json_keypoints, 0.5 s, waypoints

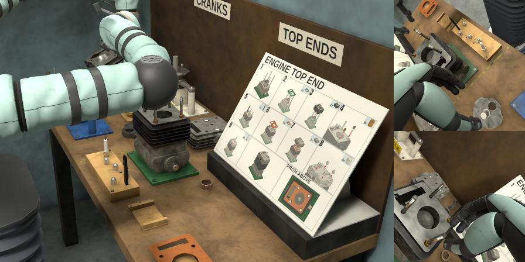R 513 65 1022, 0 0 -100, 98 17 0, 18, tips 12 24 104, 20 55 106, 6 55 105. L 517 305 1032, -2 44 -90, 2 90 44, 48, tips 13 -9 105, 20 -70 105, 5 -70 105. Base. Camera 71 -991 1477, 42 79 -44, 89 -46 2
{"right": {"points": [513.3, 65.5, 1142.2, 494.6, 62.1, 1022.2, 532.1, 68.8, 1022.2], "thumb": [12.4, 24.0, 104.4], "index": [20.3, 54.8, 105.5], "middle": [5.6, 54.5, 105.1]}, "left": {"points": [519.3, 252.3, 1139.6, 518.1, 335.6, 1046.8, 516.5, 274.6, 1016.9], "thumb": [12.6, -9.2, 104.7], "index": [20.0, -69.6, 105.5], "middle": [5.3, -69.8, 105.2]}, "base": [0.0, 0.0, 0.000]}

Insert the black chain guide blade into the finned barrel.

{"right": {"points": [513.2, 65.6, 1142.1, 473.2, 58.4, 1022.1, 553.2, 72.5, 1022.1], "thumb": [12.2, -10.8, 103.2], "index": [13.4, 89.4, 103.8], "middle": [5.4, 37.7, 63.9]}, "left": {"points": [519.2, 252.4, 1139.6, 518.0, 335.8, 1046.9, 516.5, 274.7, 1016.9], "thumb": [12.3, -8.8, 105.0], "index": [20.0, -69.4, 105.5], "middle": [5.5, -69.5, 105.2]}, "base": [0.0, -0.2, 0.000]}
